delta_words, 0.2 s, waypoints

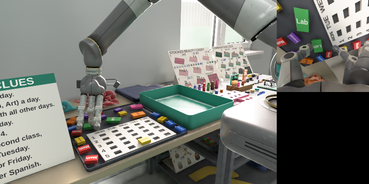R -192 322 722, -7 100 -7, 6 -6 -100, 65, tips 0 -45 176, 30 125 157, 0 43 178, -30 123 158. Base. Camera 387, -1 29 96, 100 3 0

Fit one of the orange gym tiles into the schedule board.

R left 90 down 1 away 53 tipaway 1 cw 13 tipleft 2 open 1t500500500i500499500m500500500r500501499 B500500500
